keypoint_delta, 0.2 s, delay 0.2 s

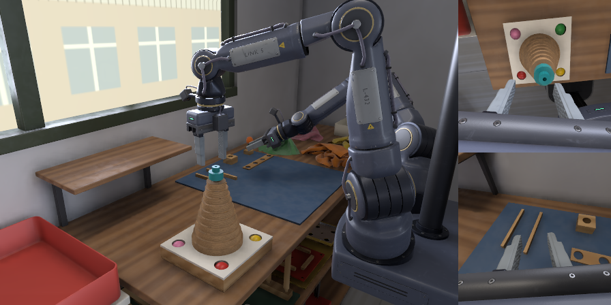R 86 442 1320, -84 49 24, 28 0 96, 38. L -44 297 802, 0 100 0, 75 0 66, 57. Base. Camera 591, 0 34 94, 100 0 0

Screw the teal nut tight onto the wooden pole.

R510539581499486545520486537 L510518514500500499498499501 B500500500
